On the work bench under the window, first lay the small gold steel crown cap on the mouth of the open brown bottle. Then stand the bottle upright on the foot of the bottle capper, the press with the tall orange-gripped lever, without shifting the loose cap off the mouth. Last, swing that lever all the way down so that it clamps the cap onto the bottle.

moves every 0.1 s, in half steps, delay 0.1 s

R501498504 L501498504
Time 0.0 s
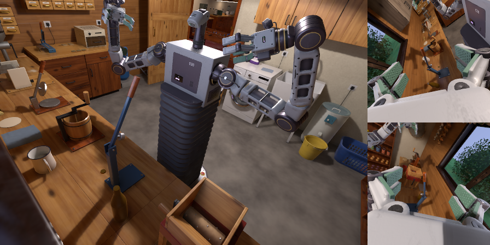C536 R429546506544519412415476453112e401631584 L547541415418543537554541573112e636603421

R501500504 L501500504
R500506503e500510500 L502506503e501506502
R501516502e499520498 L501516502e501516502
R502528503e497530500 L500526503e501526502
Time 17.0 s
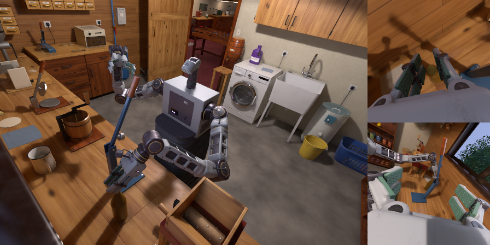C536 R428608507544519412415476453112e401694584 L454662357440570462446500584034e567681402

hold
L507498505498500501536
L522500515498500504500
L544506527497500505540
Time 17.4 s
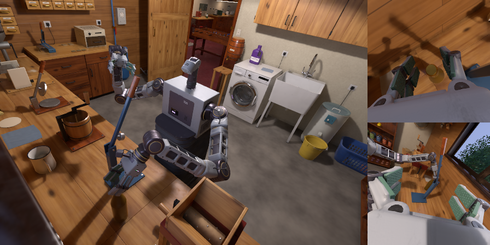C536 R428608507544519412415476453112e401694584 L454662358440570461446500584069e567681402

L557524534493500511534
L558548535491500515500
L541572523493500513500
L521588514494502512500
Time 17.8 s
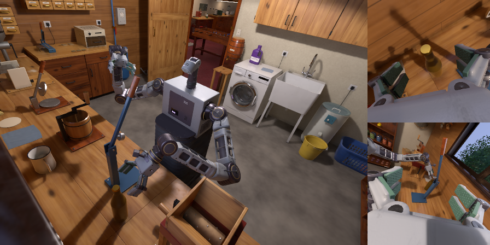C536 R428608507544519412415476453112e401694584 L466670365435562457446501584112e583688404

L508596507494502512500
L507594505493500511500
L507584505495500509500
L507572505495500509500
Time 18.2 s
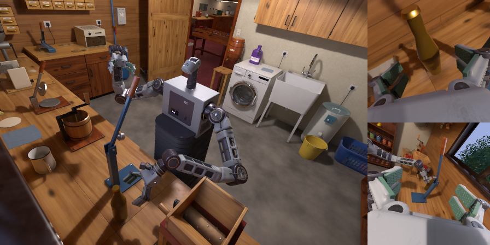C536 R428608506544519412415477453112e401694584 L467691366430555455446500584112e597698411

L505556503496500508500
L505542503497500505500
L504520502
L501504502
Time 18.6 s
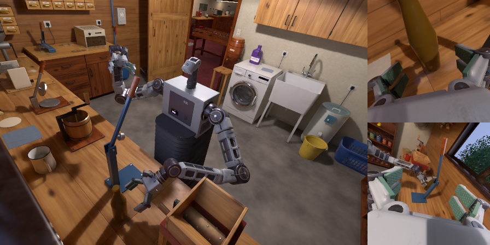C536 R428608507544519412415476453112e401694584 L468703366427550453446500584112e603702416

hold
L501498502
hold
L501498502500500500489
L488500491
L466504476500500500478
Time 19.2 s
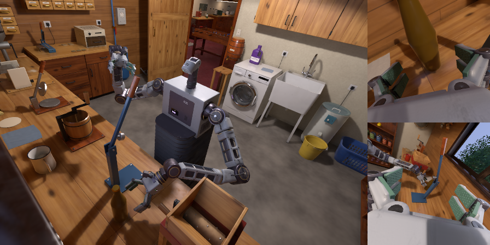C536 R428608507544519412415476453112e401694584 L468703366427550453446500584112e604703416

L450508466
L446510466500500500472
L455508472
L467506478
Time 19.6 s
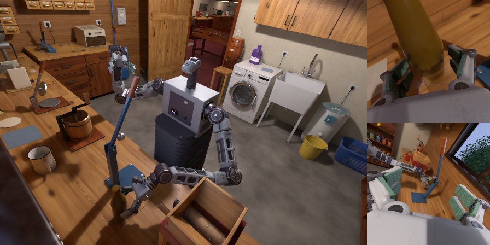C536 R428608506543519412415477453112e401693584 L457705359427551454446500584083e592705415

L482502486
L493498495
hold
L503498500500500500471
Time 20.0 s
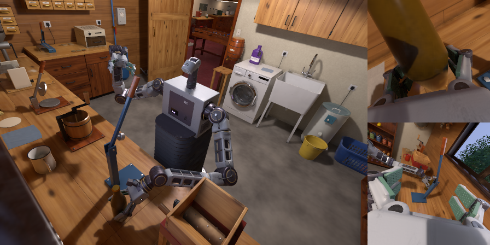C536 R428608507543519412415476453112e401693584 L453706356427550453446500584084e587706414

hold
hold
hold
L503496500
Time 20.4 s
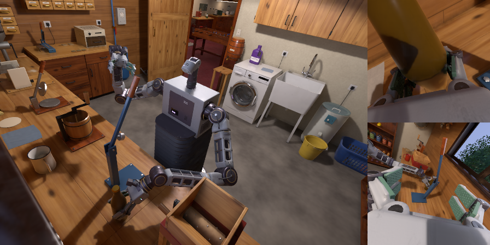C536 R428608507543519412415476453112e401694584 L453706356427550454446500584064e586706414

L503486500
L504470502
L510454515
L520446538
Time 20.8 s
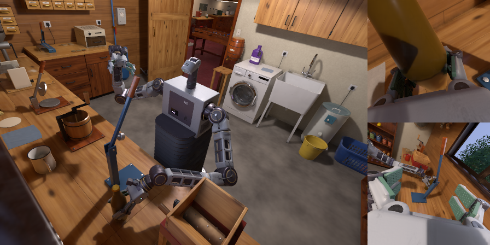C536 R428608506544519412415477453112e401694584 L453704356427551453446500584064e586705414

L530456561
L534476572
L533490578
L529496579501502502500
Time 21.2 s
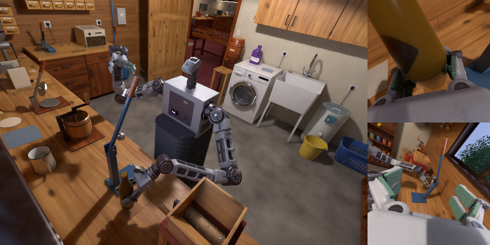C536 R428608507544519412415476453112e401694584 L459698369427550453446500584064e592705414

L522496582
L513494584500502500500
L503494584
L493494585500502500500
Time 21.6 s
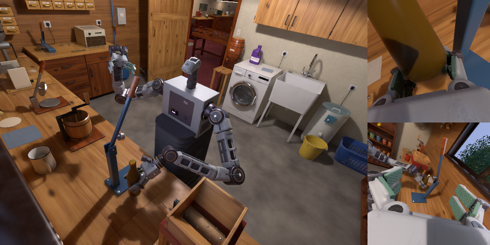C536 R428608507544519412415476453112e401694584 L463698387427550454447500585064e598707418

L483494585
L479494583
L471496576
L462500565500502500500e447512501
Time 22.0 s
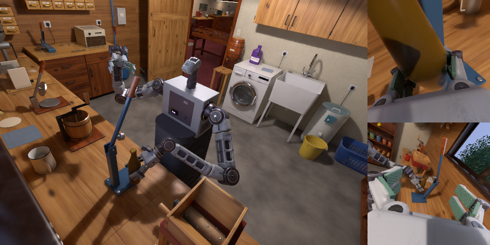C536 R428608507544519412415477453112e401693584 L458699404426550454447500585064e593712420

L457504542e455488482
L456508512e465472472
L464508493e473476475
L476504489501502502500e482486486
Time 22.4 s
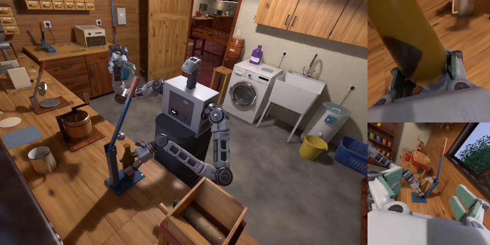C536 R428608507544519412415477453112e401693584 L448701411426550454448501585064e583711418

L488500491
hold
hold
hold
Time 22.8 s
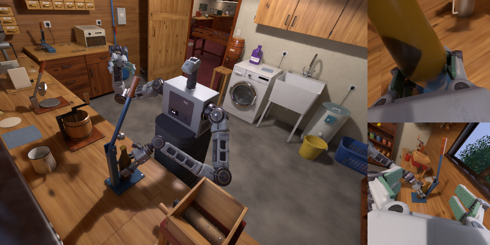C536 R428608507544519412415476453112e400693584 L445702409426550455448500586064e580710416

L503494500
L500496500
L499498498
L499498498e497490492
L500500500e500486490
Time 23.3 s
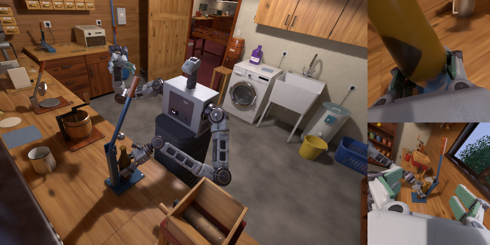C536 R428608507544519412415476453112e401694584 L445703409426550455448500586064e580710417

L502500499e501488492
L502502499e499490493
L502500499
hold
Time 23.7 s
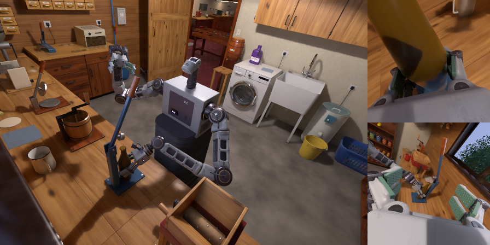C536 R428608507544519412415476453112e401694584 L445703409426549455448500585064e581708415

hold
L503494500500500500500
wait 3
L504494502
hold
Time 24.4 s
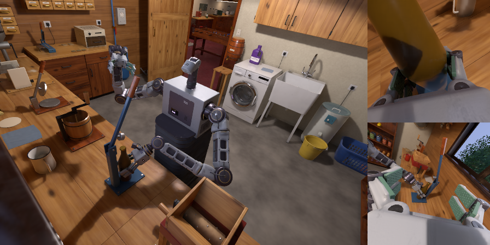C536 R428608507544519412415477453112e400694584 L445703409426549455448500585064e581708415

hold
hold
L503496500500500500518
hold
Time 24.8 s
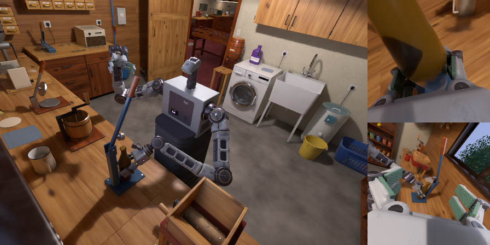C536 R428608507544519412415476453112e400694584 L445703409426549455448500586064e581708415

hold
hold
L507498502502500499513
L523486513505502493500
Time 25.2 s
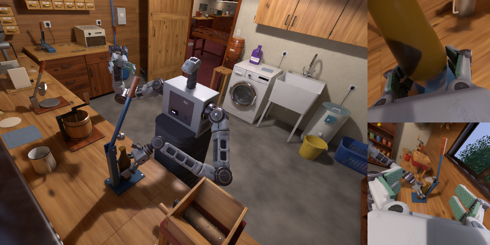C536 R428608507544519412415476453112e401694584 L445703409426549455448500586085e581708415

L541470523507502489500
L557452534507500487500
L566438542509498485500
L563424542509494485500
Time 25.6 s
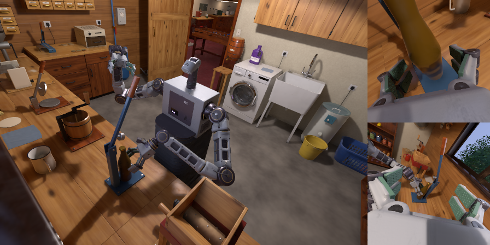C536 R428608507544519412415476453112e401694584 L454696415430557458449500586095e582704413

L554414539506492488495
L540406537504492492500
L527400535503490495492
L520396532502488496500
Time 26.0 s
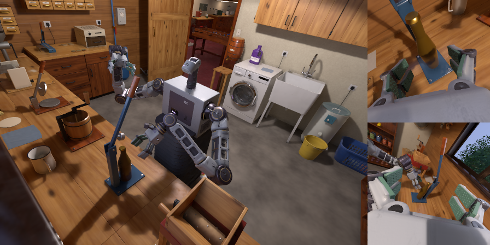C536 R428608507544519412415476453112e401694584 L464677424436563457444500583088e576698409

L515398529500488497496
L511416524499488498500
L510432520500490500500e447448491
L511440517500494500500e475426481
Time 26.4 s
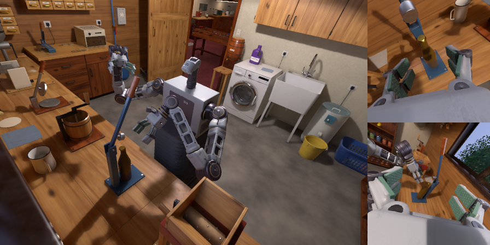C536 R428608507544519412415476453112e401693584 L467658430440564452437500578083e558688406

L510440515500494500497e495402474
L511438514500492500500e500394477
L510436515500492500500e505392483
L508434517502494499496e503396490
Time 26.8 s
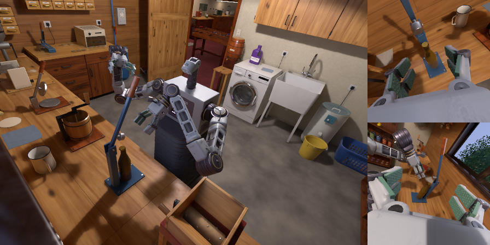C536 R428608507544519412415476453112e400693584 L468645433443564448433500574080e555668401

L508426514502494499500e504394499
L508420514500494500500e505402503
L508410514500494500500e504398512
L507404512500492500500e505398519
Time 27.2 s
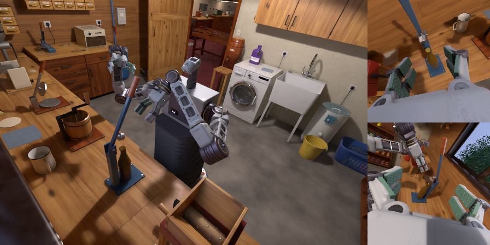C536 R428608507544519412415476453112e401693584 L470629436446564446429500571076e555645401

L506396508500492500500e507400525
L505392506500494500500e508406529
L504392505500496500500e506416533
L501398502498496501500e506428533
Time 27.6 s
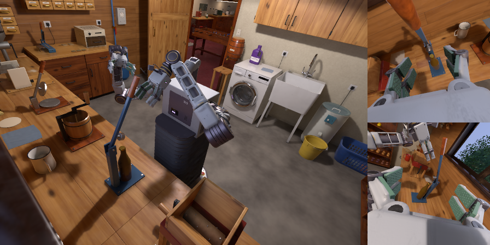C536 R428608507544519412415476453112e400693584 L470606438449565443425500567076e556623406

L500412497498496501500e506440531
L500428497e512446529
L503450498e516462520
L504476499e510482510
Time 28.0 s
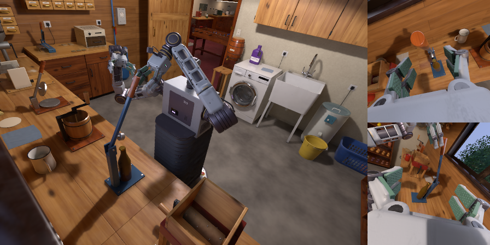C536 R428608507544519412415476453112e400693584 L470589438451565442424501565076e558608413

L504492499500500503500
hold
hold
hold
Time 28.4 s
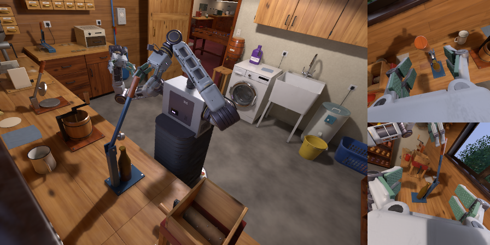C536 R428608507544519412415476453112e400693584 L470587438450564442424500565076e560606415

L504498502
hold
hold
L488508479505500496484e507494502
L471516459509500493475e515486506
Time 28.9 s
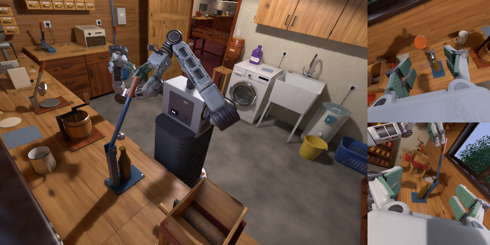C536 R428608507544519412415476453112e400693584 L470588438450564442424500565076e560606415

L465520449513500490500e515482509
L466518450511500491488e510482513
L473514460508500494500e507482512
L481508472506500495500e504486512
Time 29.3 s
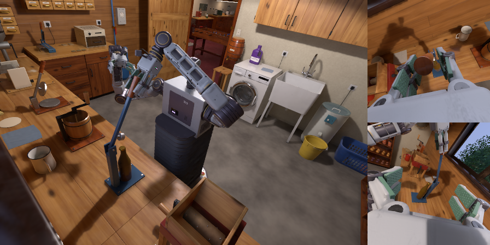C536 R428608507544519412415477453112e401693584 L461592427456572447424500565046e563602416

L492502486e501490507
hold
L504498499
L504498499500500500477
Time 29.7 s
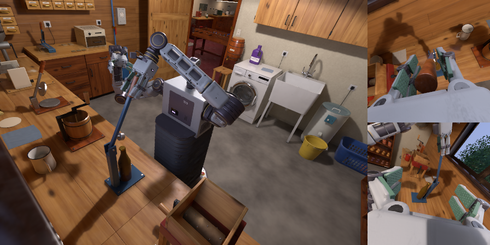C536 R428608507544519412415476453112e400693584 L459593424457574449424500565046e564600418

hold
hold
hold
L507498502500500500496
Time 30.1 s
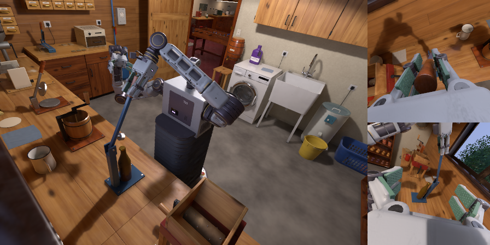C536 R428608507544519412415477453112e401693584 L459593424457574449424500565026e563600418

L518508514
L531524529502500499500
L545540544
L552552553503500498500e536502494
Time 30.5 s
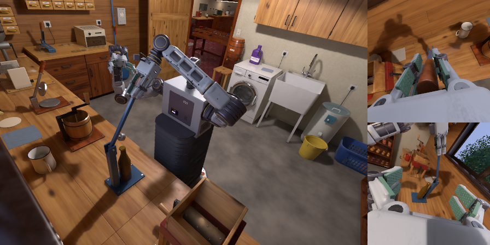C536 R428608507544519412415476453112e400693584 L463597429457574449424500565026e566601417

L554564552505500496500e544496501
L552568550506500495500e536502497
L550574547
L546578543503498495500
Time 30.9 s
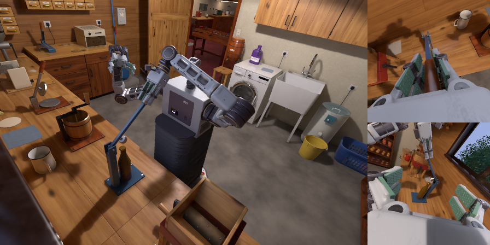C536 R428608507544519412415477453112e400693584 L472611440457576451424499565026e574601416

L544580539503498495500
L543582535503500495500
L540584532503500495500
L538584529505500493500e501516489
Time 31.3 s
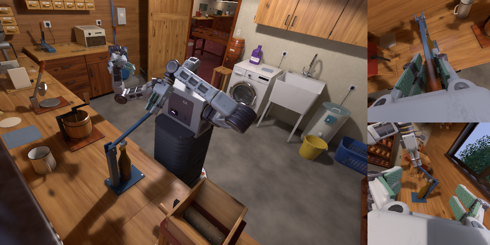C536 R428608507544519412415477453112e400693584 L478630448459577452424499565026e578605413

L533578522e501518489
L530566519505500493507e497518490
L527552515505500493505e495516491
L523536510502502493507
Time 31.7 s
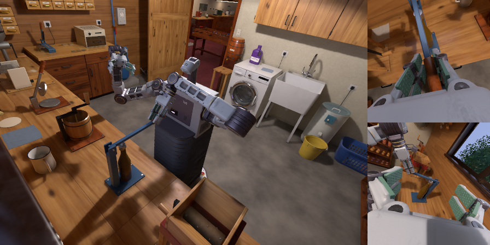C536 R428608507544519412415477453112e400693584 L481647452459579453424498564026e578609410

L521520507502502493506
hold
hold
hold
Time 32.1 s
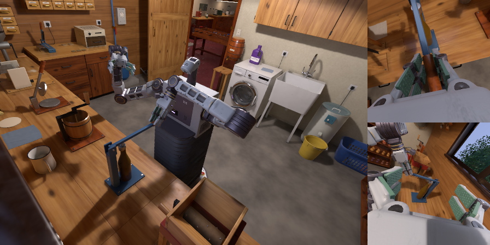C536 R428608507544519412415477453112e400693584 L482650452459579454423498564025e578610410

hold
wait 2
L514506502501502494490
L511508501
L510512503
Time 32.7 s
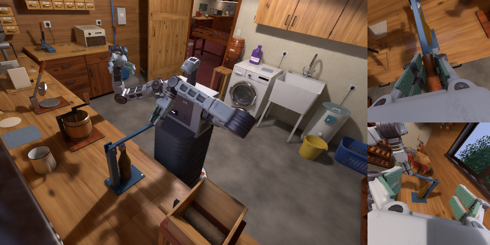C536 R428608507544519412415477453112e400693584 L482650453460579454423498564025e578610410

L508516504
L510518503501502494500
L510520503
L510522503
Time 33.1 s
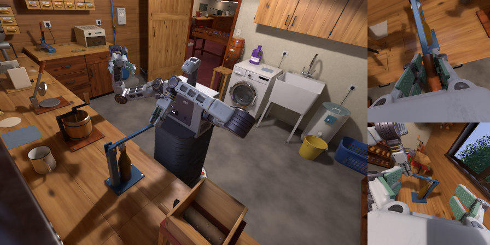C536 R428608507544519412415476453112e400693584 L482651453460579453423499564025e577610410

L510524503
L510526503
L510530503
L503498500500500500500
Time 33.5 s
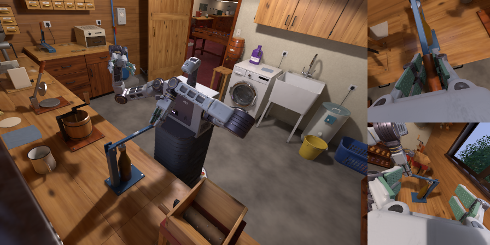C536 R428608507544519412415476453112e400693584 L482653453459578452423499564025e576611410

hold
hold
hold
hold
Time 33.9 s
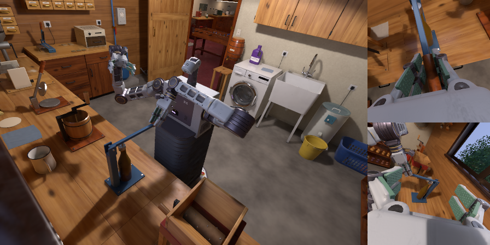C536 R428608507544519412415476453112e400693584 L482651453459577452423499564025e576610410

hold
L504494499
L504482499
L504478499
L503480500
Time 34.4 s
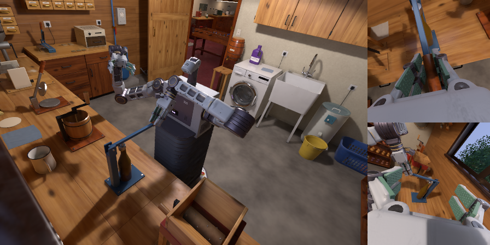C536 R428608507544519412415477453112e400693584 L482650453460578453423499564025e577610410

L503484500
L504490502497502502515
hold
L504498499498502501525
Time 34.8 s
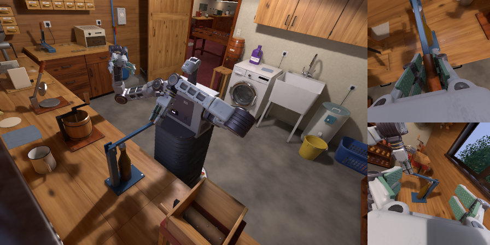C536 R428608507544519412415476453112e400693584 L482648453460578453423499564025e577609410

L504500499500500500500
R503498500 L503500500
hold
L504494502500500500511
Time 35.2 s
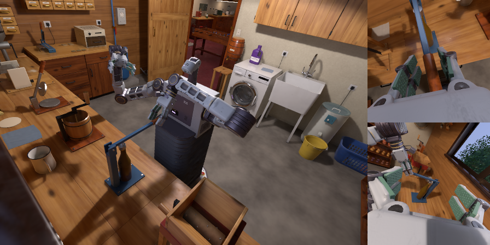C536 R428608507544519412415476453112e400693584 L482648453459578452423499564050e577610410

L509476508
L518454516500500500513
L527436527502500499500
L533424535505500496508e507468522
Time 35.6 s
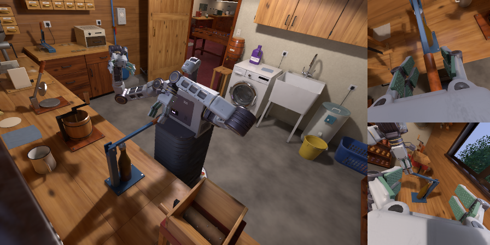C536 R428608507544519412415477453112e400694584 L483643454459578452423499564069e577608411

L535428538508500494500
L535438538508500491500
L529454533508500491500
L521466524508500494500e506480518
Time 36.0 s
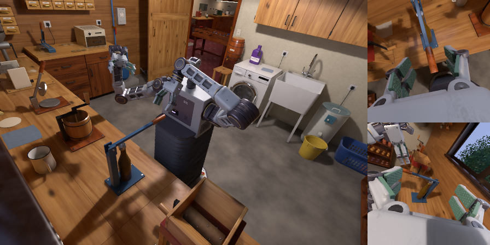C536 R428608507544519412415476453112e401694584 L491628463463582456423499564077e579601416

L514482512e510486513
L508492504502500499503e504494505
hold
hold
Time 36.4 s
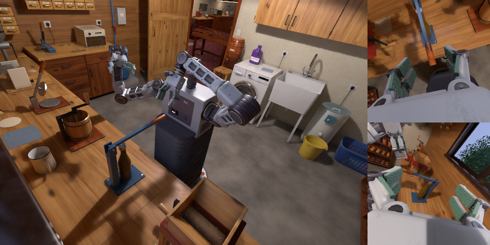C536 R428608507544519412415476453112e401693584 L493624466465584459423499564078e580598418

L503500500
hold
hold
hold
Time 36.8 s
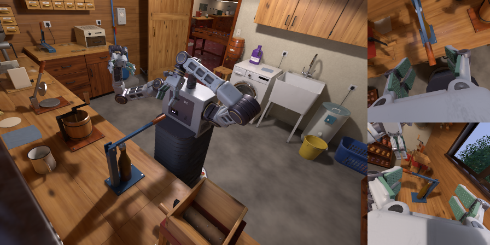C536 R428608507544519412415477453112e401694584 L493624466465584459423499564080e580598418

hold
hold
hold
hold
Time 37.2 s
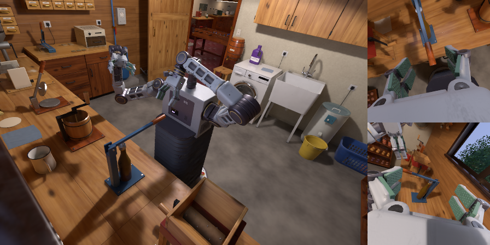C536 R428608507544519412415476453112e401694584 L493624466465584459423499564080e580598418

hold
hold
hold
hold
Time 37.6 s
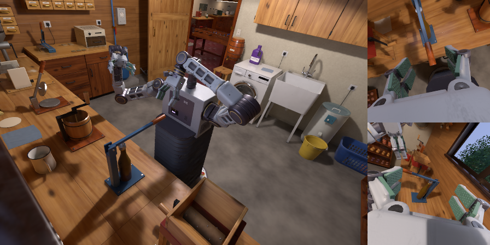C536 R428608507544519412415476453112e401694584 L493624466465584459423499564080e580598418

done
